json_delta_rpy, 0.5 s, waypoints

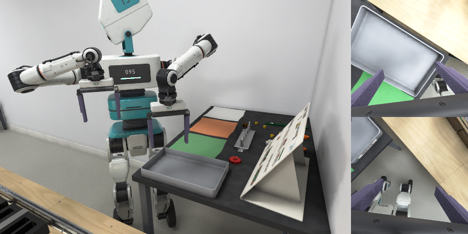R 347 -137 223, 0 0 -100, 0 -100 0, 128. L 501 128 146, 0 0 -100, 0 -100 0, 128. Base. Camera 1259 4 538, -92 18 -35, 21 98 -3

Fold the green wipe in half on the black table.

{"right": {"position": {"x": -0.2, "y": 0.0, "z": 0.1}, "rotation": {"roll": 0.0, "pitch": -0.1, "yaw": 0.0}}, "left": {"position": {"x": -0.1, "y": -0.1, "z": 0.1}, "rotation": {"roll": 0.1, "pitch": 0.0, "yaw": 0.0}}, "base": {"forward": 0.0, "left": 0.0, "turn_left": 16.3}}
